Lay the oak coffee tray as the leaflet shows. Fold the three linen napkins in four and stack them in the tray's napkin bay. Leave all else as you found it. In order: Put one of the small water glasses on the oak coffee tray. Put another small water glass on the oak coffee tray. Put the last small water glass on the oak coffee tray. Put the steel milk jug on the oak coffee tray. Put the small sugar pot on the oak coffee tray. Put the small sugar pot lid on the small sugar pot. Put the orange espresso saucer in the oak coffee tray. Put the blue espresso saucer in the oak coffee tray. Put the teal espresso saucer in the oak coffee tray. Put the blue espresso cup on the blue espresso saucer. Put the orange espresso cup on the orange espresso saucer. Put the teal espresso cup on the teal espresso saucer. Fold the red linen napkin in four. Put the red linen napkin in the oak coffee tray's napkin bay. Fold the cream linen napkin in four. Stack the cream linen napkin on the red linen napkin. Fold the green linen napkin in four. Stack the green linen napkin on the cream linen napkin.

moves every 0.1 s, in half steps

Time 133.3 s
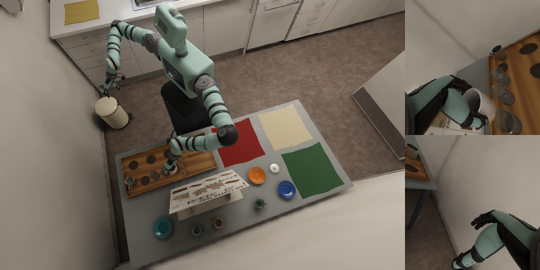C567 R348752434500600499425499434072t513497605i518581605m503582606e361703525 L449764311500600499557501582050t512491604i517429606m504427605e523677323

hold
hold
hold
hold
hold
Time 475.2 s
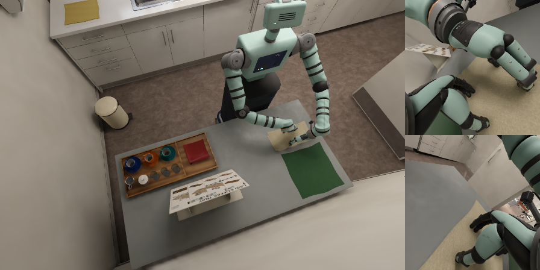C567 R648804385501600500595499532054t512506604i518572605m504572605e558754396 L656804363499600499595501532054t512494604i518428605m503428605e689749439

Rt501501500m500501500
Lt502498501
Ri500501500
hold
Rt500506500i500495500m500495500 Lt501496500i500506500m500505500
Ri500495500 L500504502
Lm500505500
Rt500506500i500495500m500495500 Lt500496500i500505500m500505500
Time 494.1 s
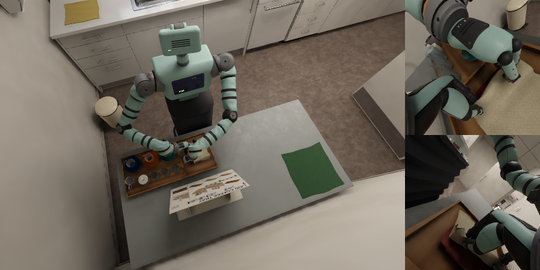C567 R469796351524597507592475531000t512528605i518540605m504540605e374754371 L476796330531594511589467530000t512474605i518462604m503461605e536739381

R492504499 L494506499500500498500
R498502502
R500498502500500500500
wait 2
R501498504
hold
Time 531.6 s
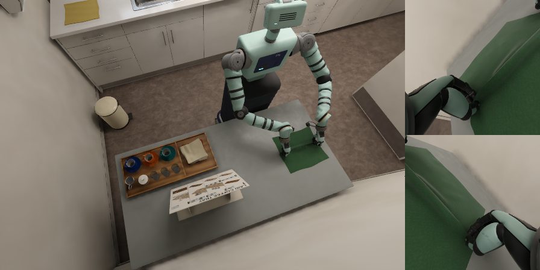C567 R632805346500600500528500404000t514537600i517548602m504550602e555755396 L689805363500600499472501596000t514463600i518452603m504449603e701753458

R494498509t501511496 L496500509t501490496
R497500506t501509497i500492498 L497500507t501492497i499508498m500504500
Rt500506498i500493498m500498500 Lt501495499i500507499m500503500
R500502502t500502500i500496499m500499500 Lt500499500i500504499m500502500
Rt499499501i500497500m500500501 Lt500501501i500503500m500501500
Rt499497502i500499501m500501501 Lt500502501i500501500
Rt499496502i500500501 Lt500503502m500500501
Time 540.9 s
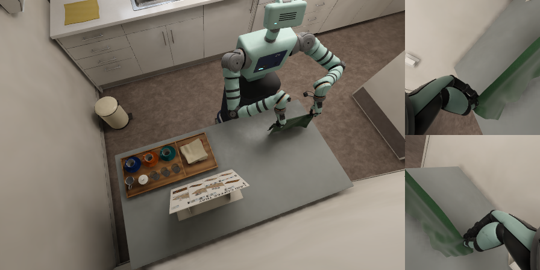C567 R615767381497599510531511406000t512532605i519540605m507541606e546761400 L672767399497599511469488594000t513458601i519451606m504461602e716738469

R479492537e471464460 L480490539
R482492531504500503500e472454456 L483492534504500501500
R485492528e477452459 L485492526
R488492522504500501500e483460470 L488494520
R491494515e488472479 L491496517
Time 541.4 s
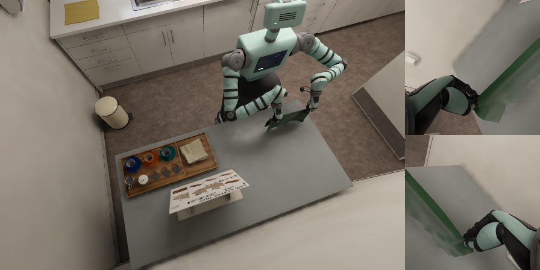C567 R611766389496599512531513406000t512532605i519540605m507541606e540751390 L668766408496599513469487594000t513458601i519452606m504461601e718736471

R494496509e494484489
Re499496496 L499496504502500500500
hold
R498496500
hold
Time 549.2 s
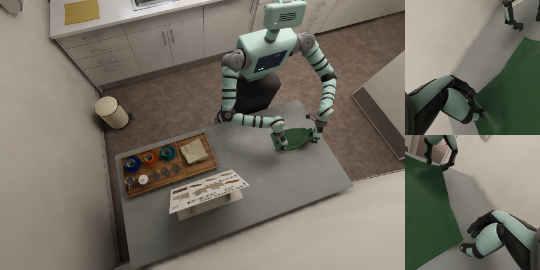C567 R622789353500600499562500422023t513522604i517557605m503557606e536752391 L677789364501600499502501600023t513479604i518443605m503443605e705747456

R493492513500490500500 L491492504500510502500
R497494507500494500500 L495494503500506500500
hold
hold
hold
L502500500500498500500
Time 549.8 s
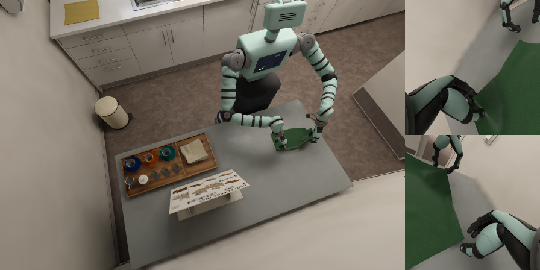C567 R621789354500600499565500424023t513522604i517557605m503557606e534751390 L676789364500600499506501600023t513479604i518443605m503443605e706746456

L506504499500496500500
L513506498500494500500
L517510495500492500500
L520512494500490500500
L520514494500490498500
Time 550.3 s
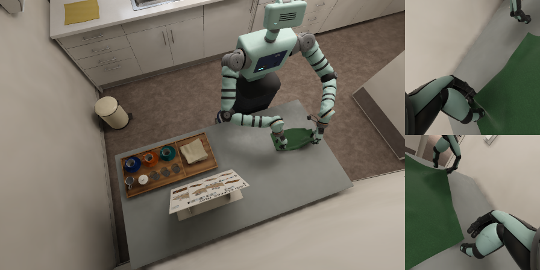C567 R621789354500600499565500424023t513522604i517557605m503557606e534751390 L680792363500600500500500600023t513479604i518443605m503443605e705747456

L520516494500490498500
L522516494500488500500
L520516494500488500500
L515518495500490500500
L513516494500492500500
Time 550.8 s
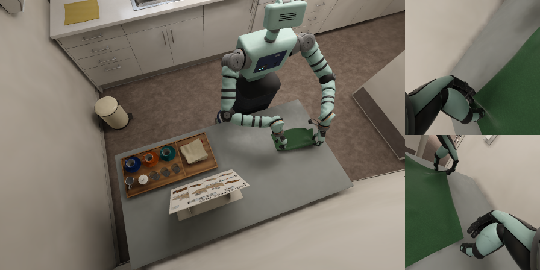C567 R621789354500600499565500424023t513522604i517557605m503557606e534751390 L686798361500600501489499599023t513479604i518443605m503443605e703749455

L509514496498494500500
L505510497498494498500
L504506499
hold
L500498502500500500500
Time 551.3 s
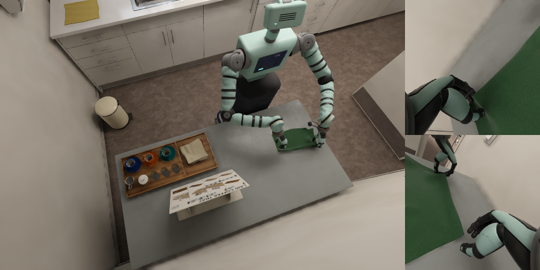C567 R621789354500600499565500424023t513522604i517557605m503557606e534751390 L688801359500600500485500599023t513479604i518443605m503443605e702750454

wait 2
L497496504t500503500i500497500m500497500
L497496506t500508500i500491500m500491500
L499496508t500514500i500486500m500486500
Lt500517500i500483500m500483500
L499496506t500517500i500484500m500483500
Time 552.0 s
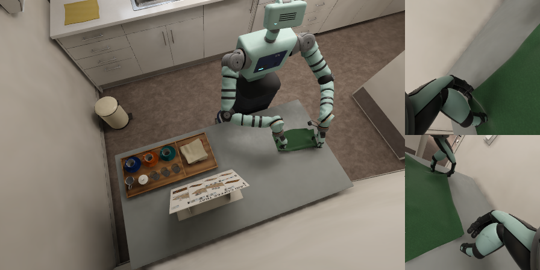C567 R621789354500600499565500424023t513522604i517557605m503557606e534751390 L688801360500600500485500599047t513490605i518430606m503431606e702750455

L497496507
L497494507
L499496508
L499496506
L499496506
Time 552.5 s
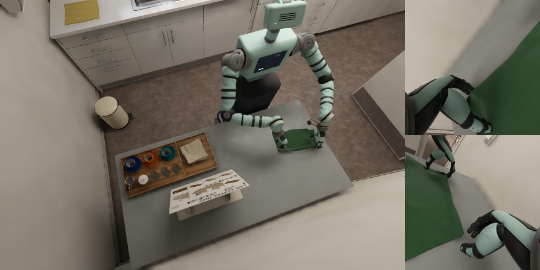C567 R621789354500600499565500424023t513522604i517557605m503557606e534751390 L687801362500600500485500599070t513502604i518420606m503419606e703750456

L499496508
L499496508
L497494506
L497494506
L497496506
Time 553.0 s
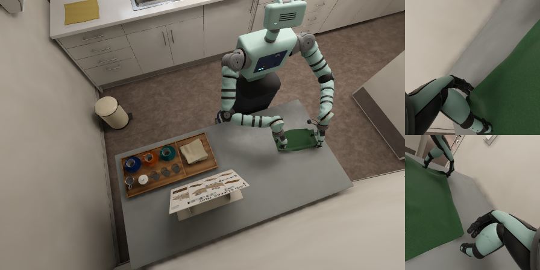C567 R621789354500600499565500424023t513522604i517557605m503557606e534751390 L687800363500600500485500599070t513502604i518420606m503419606e703750458

L497496506
L499496508
hold
hold
L497496504
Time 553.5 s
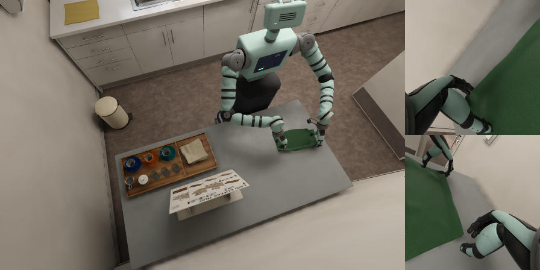C567 R621789354500600499565500424023t513522604i517557605m503557606e534751390 L687800364500600500485500599070t513502604i518420606m503419606e704751459

hold
hold
hold
L500496498
L499494494498500502500
L500492490
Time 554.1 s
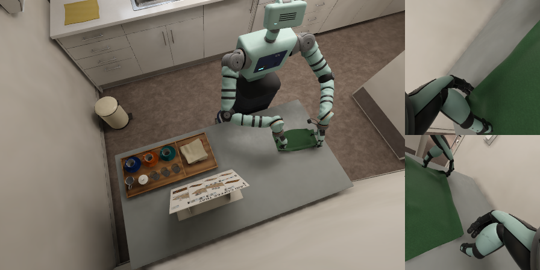C567 R621789354500600499565500424023t513522604i517557605m503557606e534751390 L687800363500600500485500599070t513502604i518420606m503419606e704750458

L500488490
L500486492
L499484494
L499486496
L498488498
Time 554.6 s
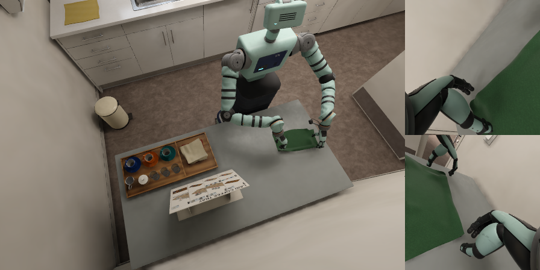C567 R621789354500600499565500424023t513522604i517557605m503557606e534751390 L687797361499600499485500599070t513502604i518420606m503419606e703749456

hold
hold
hold
R501496504500498500500t500495500i500505500m500505500 L498492502500504500500t500495500i500504500m500505500
R506494509500492498500t500489500i500511500m500511500 L494486499500512500500
R512492514500488498500t500485500i500515500m500515500 L490480498500520500500t500495500i500504500
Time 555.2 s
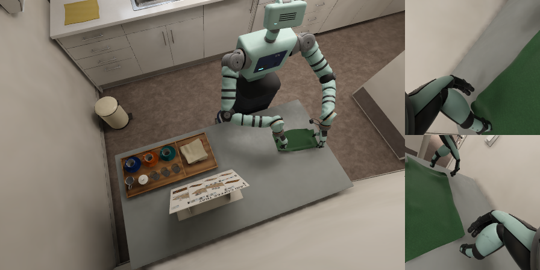C567 R622788355500600499567499426030t513518604i517561605m503561606e534751390 L687795360499600500490500599064t513499604i518423606m503422606e704748456

R515492519500484500500 L489476496500524498500t500495500i500504500m500505500
R518490522500480500500 L489474496500528498500t500497500i500501500m500501500
R520488522500478500500 L487470495500532500500t500488500i500506500m500504499
R522490525502478500500 L485474495500532500500t500499500i500499500m500501500
R522490525502478500500 L485478495500532500500t500491500i500506500m500504500
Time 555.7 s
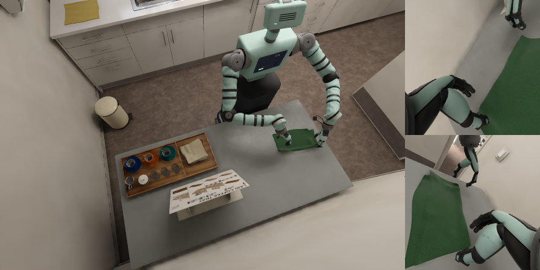C567 R628787360500600500580500440053t513506604i517572605m503572606e536749389 L684789359501600500517500599050t513490605i518428606m503427605e706743453

R520488524500478500500 L484484497502532500500t500504500i500499500m500500501
R520490524500480498500 L482488499500532500500m501500500
R522492523500480498500 L480490498500534502500i500498500m500499500
R525492521500478500500 L480492498500534502500
R527494517500478500500 L480490496500532500500
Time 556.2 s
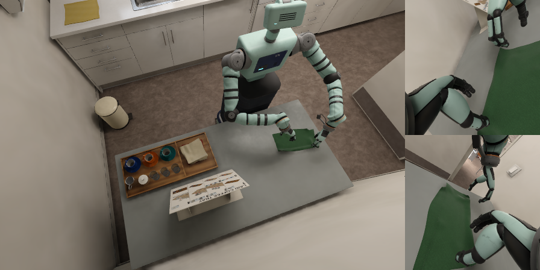C567 R634785366500600500590500457054t513506604i517572605m503572606e540748388 L679787358500600500548500588053t513493605i518427606m504427605e704741449

R528496515500478498500 L482490497500532500500
R528494515500478498500 L482490499500532500500
R528494515500478500500 L480490498500532500500
R529496518500478500500 L482492499500532500500
R530496516500478498500 L480492498500534500500
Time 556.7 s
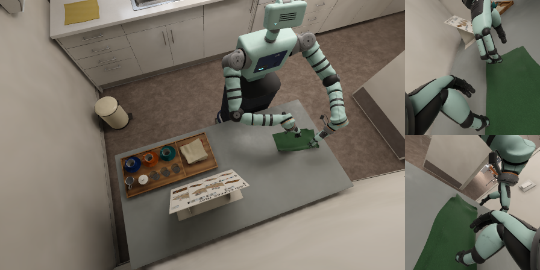C567 R643784370500600500597500478054t513506604i517572605m503572606e547745387 L674785356500600500572500569054t513494605i518427606m503427605e700740443

R528496515500480498500 L480490498500532500500
R528496515500480500500 L480490498500532500500
R528496515500478500500 L478494500500532500500
R528496515498478498500 L476496499500532500500
R528494515498478498500 L474496499500532500500
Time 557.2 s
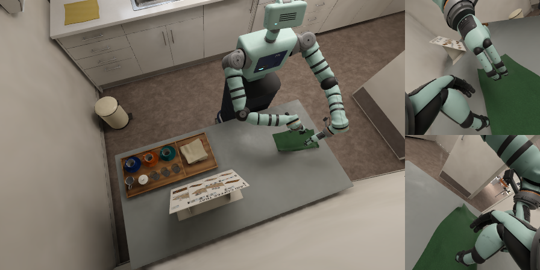C567 R651784374501600500600499498054t513506604i517572605m503572606e556744387 L669784356499600500590501543054t513494605i518427606m503427605e694737436

R528496515500480498500 L472496499500532500500
R524496513500482500500 L476498499500528500500
R520494512500484500500 L480498500500522500500
R514496511500488498500 L484498501500516500500
R509496508498494498500 L487496504500512500500
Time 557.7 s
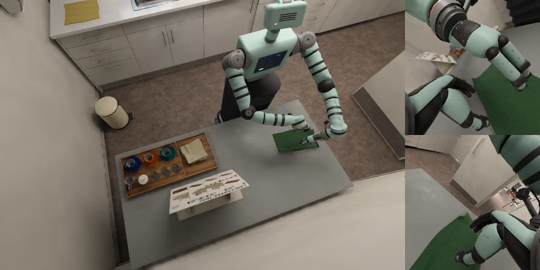C567 R658784377502600501599498515054t513506604i517572605m503572606e564742389 L663785355499600500598501520054t513494605i518427606m503427605e686735429

R503496505498496500500
hold
L498496502
hold
hold
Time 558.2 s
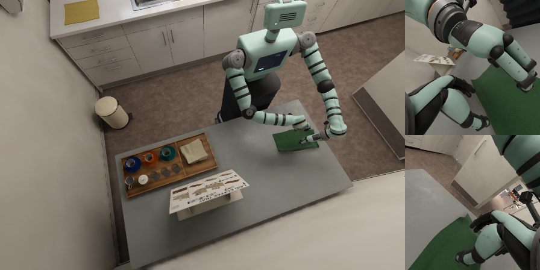C567 R658784377502600500599498517054t513506604i517572605m503572606e565742389 L662784355499600500598501517054t513494605i518427606m503427605e685734428

R498498502 L497498504
R498508502e504512501 L497508504500502500500e491514494
R498526502502500500500e502532498 L500526502e491540494
R498542502e501548494 L500542502e494562497
R500548500e501552492 L498548502e498566498
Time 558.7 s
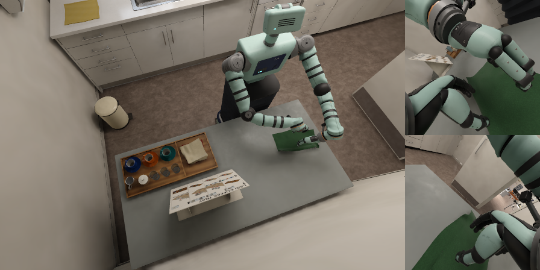C567 R658792377501600502599498516054t513506604i517572605m503572606e565748389 L662792355498600500599501517054t513494605i518427606m503427605e684743428

R500544500e500550492 L498546502e500562498
R498536502e498546487 L498536502e505558497
R497522504e497540481 L497520504e511554498
R497504504498500500500 L497502504
hold
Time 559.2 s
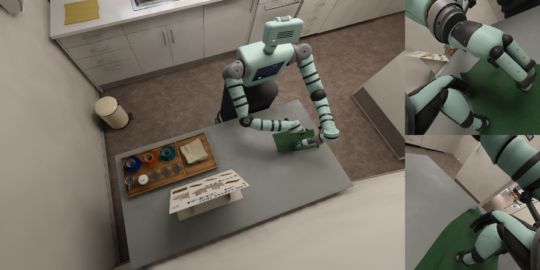C567 R659799377501600500599498516054t513506604i517572605m503572606e564759385 L662799354499600500599501517054t513494605i518427606m503427605e687758428

L499492504
hold
hold
R500502500 L498504500
R500508500 L498508500
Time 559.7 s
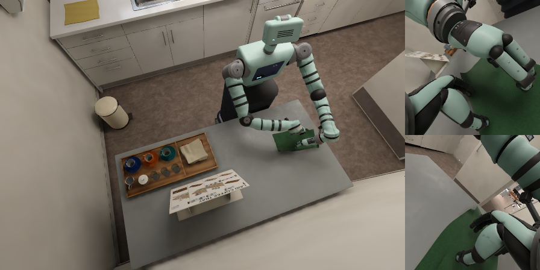C567 R659800377501600500599498517054t513506604i517572605m503572606e564759385 L662800355499600500599501516054t513494605i518427606m503427605e686757428

R498512502 L497510504
R498512502 L497512504
R500510502 L497510504498500500500
R500508502 L499506504
hold
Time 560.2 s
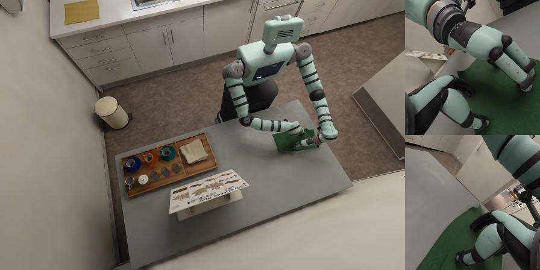C567 R659803377501600500599499517054t513506604i517572605m503572606e564760386 L662803355499600500599501517054t513494605i518427606m503427605e686758429

L498498502
hold
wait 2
R498502502 L497500504
R498504502 L497504504
R498502502
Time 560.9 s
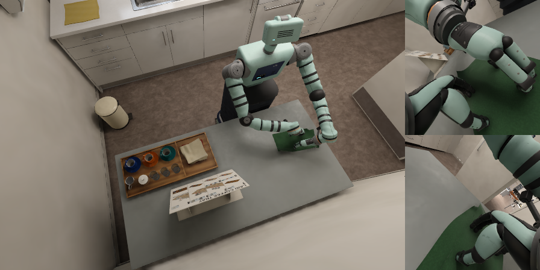C567 R659804377501600500599499517054t513506604i517572605m503572606e564761387 L662804355499600500599501516054t513494605i518427606m503427605e685759429

R498500502 L500500502
R500502502 L500502502
hold
R498502502m501501500 L500504502
hold
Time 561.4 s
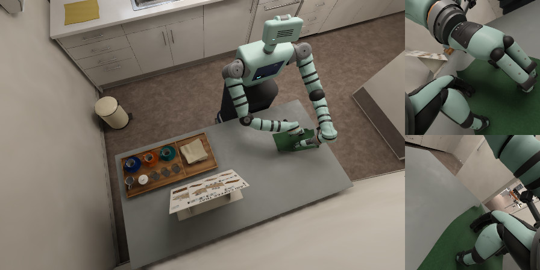C567 R659804377501600500599499516054t512506604i517572605m503572605e565761387 L662804355499600499599501516054t513494605i518427606m503428605e685758428

Lt499500500
hold
Lm500499500
hold
Rt501499501
hold
Rt501503500i500497500m500497500 L500502502t499497500i500502500m500502500
Ri500495500m500495500 Lt500495500i500504500m500505500
hold
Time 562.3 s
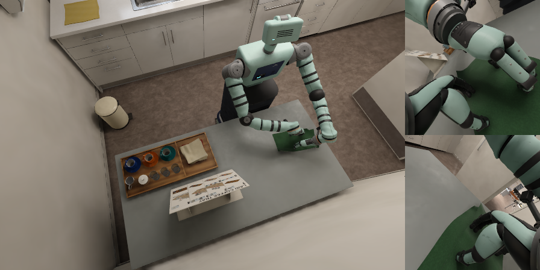C567 R659804377501600500599499517051t512507605i517570605m504571605e565761387 L662804355499600499599501516053t513494604i518429606m503429605e685758428

Rt501504500i500495500m500495500 L500504502t500495500i500504500m500505500
Rt500505500i500495500m500495500 Lt500495500i500504500m500505500
Ri500495500m500495500 L500502502i500504500m500505500
Rt501505500i500495500m500495500 Lt500495500i500505500m500505500
Rt501505500i500495500m500495500 Lt500495500i500505500m500505500
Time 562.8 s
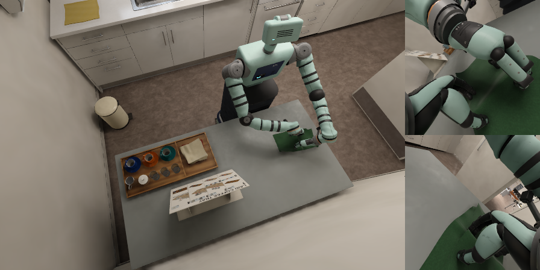C567 R659804377501600500599499517042t512509604i517563605m504564605e565761387 L662804355499600499599501516043t513491604i518434606m503436605e685758428

Rt501505500i500495500m500495500 Lt500495500i500505500m500505500
R500504502t501505500i501495500m500495500 Lt499495500i500506500m500505500
Rt500505500i501495500m500495500 L499504504t499495500i500506500m500505500
R498502502t501505500i500495500m500495500 Lt499495500i500506500m500505500
Rt501505500i500495500m500495500 Lt500495500i500506500m500505500
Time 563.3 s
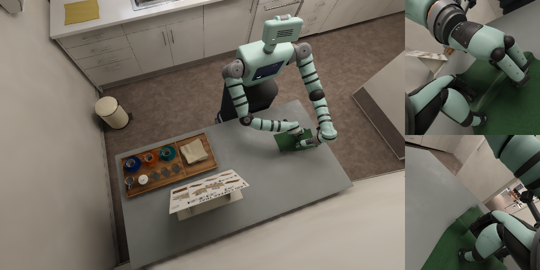C567 R659804377501600500599499517031t512514604i518556605m504557605e565761387 L662804355499600499599501516032t513486604i518441606m504443605e685758428

Rt501505500i500495500m500495500 Lt500495500i500507500m500505500
Rt500505500i500495500m500495500 L502502502t500495500i500507500m500505500
Rt500505500i500495500m500495500 Lt500495500i500507499m500505500
Rt500505500i500495500m500495500 L500504502t500495500i500507499m500505500
Rt501505500i500495500m500495500 Lt499495500i500507500m500505500
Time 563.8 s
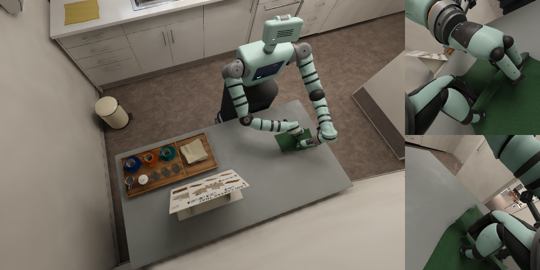C567 R659804377501600500599499517019t512518604i518549606m504551605e565761387 L662804355499600499599501516019t513481605i518450605m504451605e685758428

Rt501506500i500494500m500495500 Lt499494500i500505500m500505500
R498504500t501506500i500494500m500495500 L500502502t500494500i500505500m500505500
Rt501506500i500494499m500494500 Lt500493500i500507499m500506500
R498504502t500506500i500493498m500494500 Lt500493500m500506500
Rt500506500m500494500 Lt500492499i500506498m500506499
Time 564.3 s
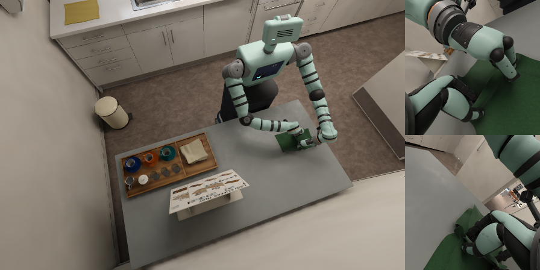C567 R659804377502600500599498517006t512524605i518542605m504543606e565761387 L662804355499600499599501516007t513477605i518457606m503458606e685758428

Rt501507500m500495500 Lt500491497i499505498m500503498
Rt501507498m500497498 Lt501480493i498511495m501506496
R498504500t502519494i498490496m500494496 Lt502471489i498516492m501508495
Rt504528489i497484492m501490494 Lt502471488i499517491m501510495
R498502502t504530487i498482490m501488494 L500504502
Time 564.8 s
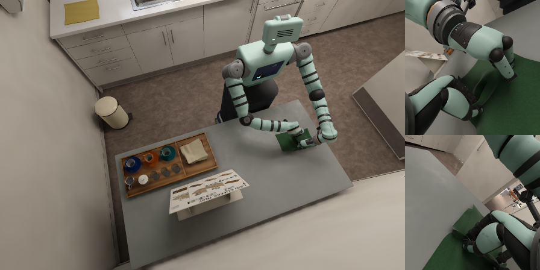C567 R659804377501600500599499517000t511527605i516539604m503541605e565761387 L662804355499600499599501516000t514473605i516461604m505461604e685758428

Ri499483491 Lm499508496
Lt502472487
L500502502
Lt502472488
Li498517491
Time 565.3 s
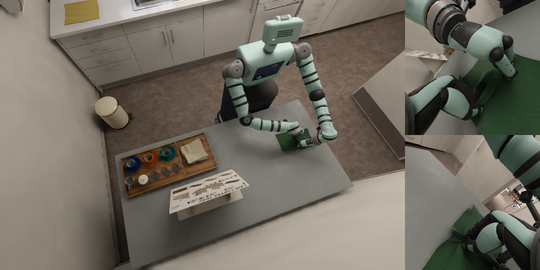C567 R659804377502600500599498517000t512527605i517539604m505541606e565761387 L662804355499600499599501516000t515472604i517461604m506463604e685758428

hold
hold
R497496504 L500496502
R497486504 L500486502t501471487m499507496
R500476502 L500474502
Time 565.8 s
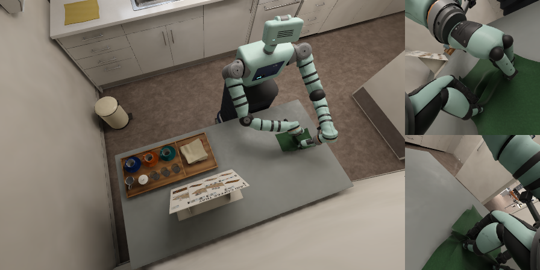C567 R659802377501600500599499516000t512527605i517539604m505541606e564760386 L662802355499600500599501517000t515472605i518461604m504463604e685758428

R499466504 L497464504m499508496
R497458507500500502500t504529487 L497458507500498498500t501471487i497517490m501508496
R495454507 L497454507
R494454509 L496454509
R494456511500498502500 L496456509
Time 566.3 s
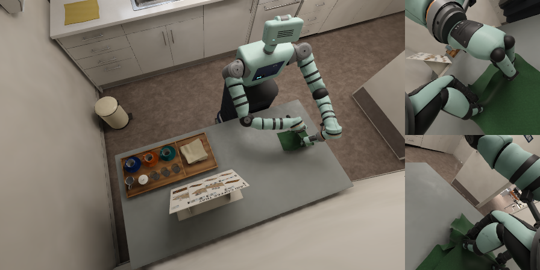C567 R658791378500600500599500517000t512527605i517539604m505541606e564755383 L662791356500600500598500518000t515472605i518461604m504463605e689756429

R494462509 L494462509500498498500
R494468509 L494468509
R495476507 L497474507
R495482505500498500500 L497482506
R497490504 L497490504
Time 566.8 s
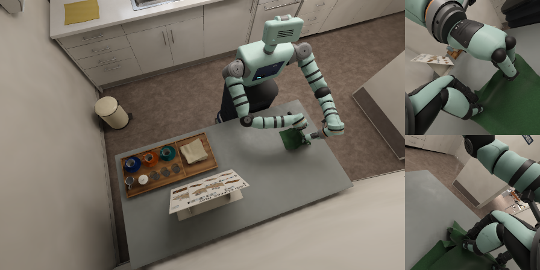C567 R657785380500600500598500518000t512527605i517539604m505541606e563752381 L661785358501600500598500518000t515472605i518461604m504463605e692754430

hold
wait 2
L498496502
R497494504 L497492504
R495486507 L497486507
R490476510500498500500 L494476511500498500500
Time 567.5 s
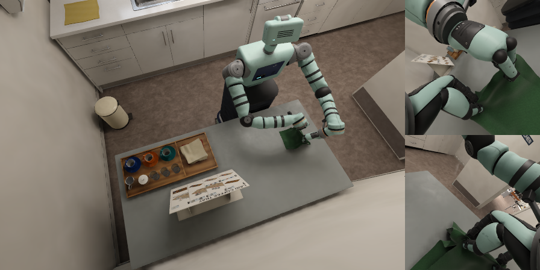C567 R657784380500600500598500518000t512527605i517539604m505541606e563751381 L661784358500600500598500518000t515472605i518461604m504463605e693754430

R487464514 L491466515
R486458518502496500500 L489458516502498500500
R484454521 L488454522502496502500
R481454525500496500500 L487454526500496502500t501471487
R478458530500494500500 L484456530500496500500
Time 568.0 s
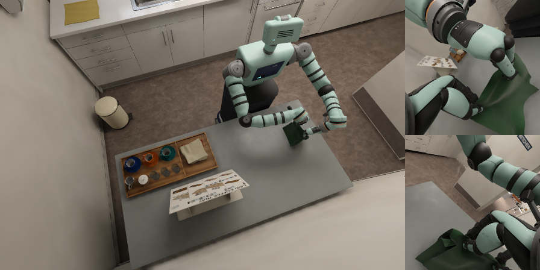C567 R653773385500600500598500521000t512527605i517539604m505541606e560746378 L658773363500600500598500521000t515472605i518461604m504463605e698751433

R475464536 L481462535500496500500
R474470542502496500500 L478468541502494502500
R471474543502494500500 L475474544502494502500
R471476545500492500500 L475476546500496500500
R471476545500494500500 L477476547500494500500
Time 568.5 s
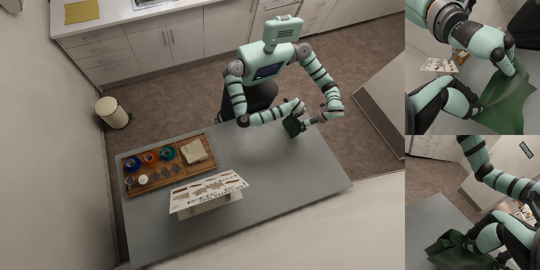C567 R646765396500600500597500526000t512527605i517539604m505541606e556742375 L652765374500600500596500526000t515472605i518461605m504463605e704750438

R471476545502494500500 L477476547502494500500e513502515
R473476544502494500500 L475476544502496500500
R477480536502494500500e496494497 L479478537502496500500
R480484529e498496500 L484482530502496502500
R485488524500498500500e498496500 L488486522
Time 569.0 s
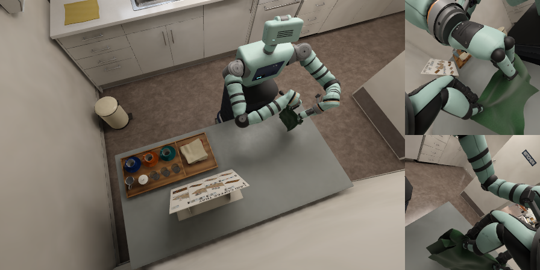C567 R640760406500600501595499531000t512527605i517539604m505541606e553739374 L647760385500600500595500531000t515472605i518461605m504463605e708749442

R491490517500498500500e500496500 L491490517500498500500
hold
hold
R498498502
hold
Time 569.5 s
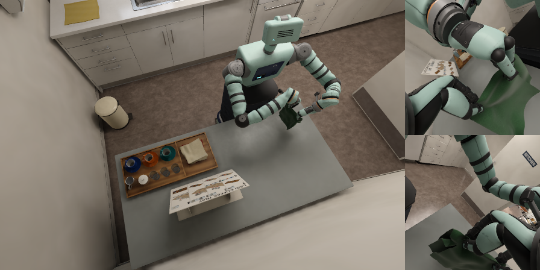C567 R639759408500600500595500531000t512527605i517539604m505541606e553738374 L646759387500600500595500532000t515472605i518461605m504463605e708749442

hold
hold
hold
hold
hold
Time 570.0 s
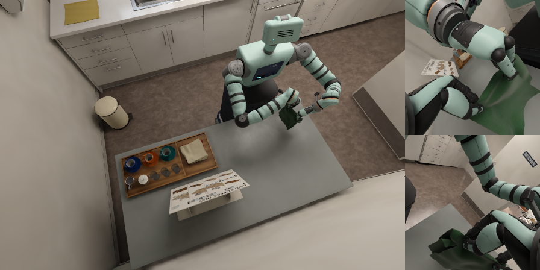C567 R639759408500600501595500531000t512527605i517539604m505541606e553739374 L646759387500600500595500532000t515472605i518461605m504463605e708749442

hold
hold
hold
hold
hold
